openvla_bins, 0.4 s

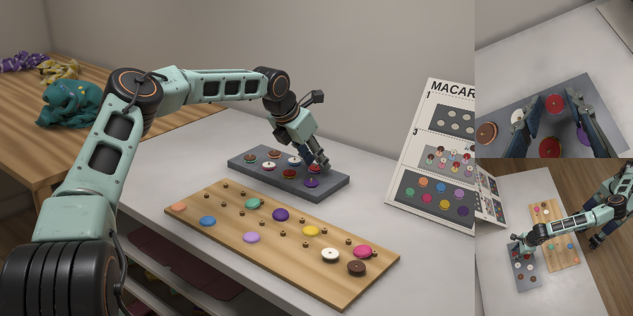R 195 7 1264, 45 59 67, 61 34 -72, 43. Camera 1421, -3 -90 -44

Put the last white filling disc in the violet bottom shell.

124 134 68 129 138 132 80
